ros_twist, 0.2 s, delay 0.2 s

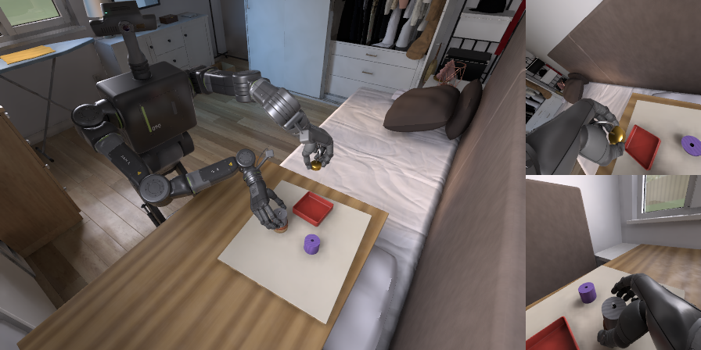R 629 59 78, 65 28 -70, 52 -84 14, 69, tips 15 5 124, 21 88 125, 4 89 126, -13 88 122, -27 87 110. L 678 158 268, 0 -1 -100, -47 -88 1, 26, tips 16 -25 124, 22 -67 125, 4 -66 125, -12 -61 122, -28 -63 109. Base. Camera 995 -364 779, -53 51 -68, 72 70 -4

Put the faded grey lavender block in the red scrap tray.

right_twist: {linear: {x: -0.012, y: -0.006, z: -0.003}, angular: {x: 0.00, y: 0.00, z: 0.00}}
right_gripper: {position: 0.069}
right_thumb: {thumb_x: 0.000, thumb_y: 0.000, thumb_z: 0.000}
right_index: {index_x: 0.000, index_y: 0.000, index_z: 0.000}
right_middle: {middle_x: 0.000, middle_y: 0.000, middle_z: 0.000}
right_ring: {ring_x: 0.000, ring_y: 0.000, ring_z: 0.000}
right_little: {little_x: 0.000, little_y: 0.000, little_z: 0.000}
left_twist: {linear: {x: 0.000, y: 0.000, z: 0.002}, angular: {x: 0.00, y: 0.00, z: 0.00}}
left_gripper: {position: 0.011}
left_thumb: {thumb_x: 0.000, thumb_y: 0.000, thumb_z: 0.000}
left_index: {index_x: 0.000, index_y: 0.000, index_z: 0.000}
left_middle: {middle_x: 0.000, middle_y: 0.000, middle_z: 0.000}
left_ring: {ring_x: 0.000, ring_y: 0.000, ring_z: 0.000}
left_little: {little_x: 0.000, little_y: 0.000, little_z: 0.000}
cmd_vel: {linear: {x: 0.000, y: 0.000}, angular: {z: 0.00}}
